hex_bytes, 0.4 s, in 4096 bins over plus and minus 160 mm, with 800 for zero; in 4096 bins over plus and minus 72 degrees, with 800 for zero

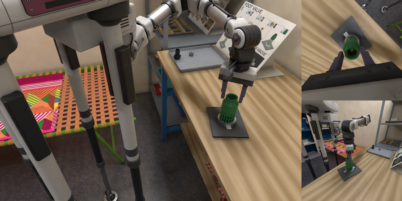R 277 492 633, 0 100 -1, -88 1 48, 52. Base. Camera 621, -2 62 79, 100 4 0

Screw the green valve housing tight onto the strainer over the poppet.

800800800800800804DED800800800
